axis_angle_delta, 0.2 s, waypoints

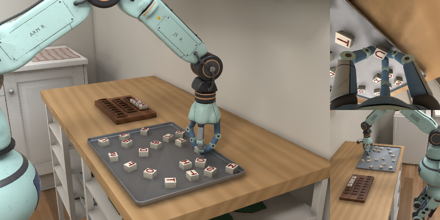R 561 -119 904, -1 0 -100, 22 -98 0, 22, tips 0 -34 147, 9 6 148, -10 6 148. Base. Camera 1 -952 1377, 43 84 -33, 89 -46 -1

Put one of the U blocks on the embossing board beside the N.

position: 0.0 0.0 0.0; gripper: 0.7; thumb: 0.0 0.5 -0.1; index: -0.3 -0.5 -0.2; middle: 0.2 -0.5 -0.2
base: 0.0 0.0 0.0
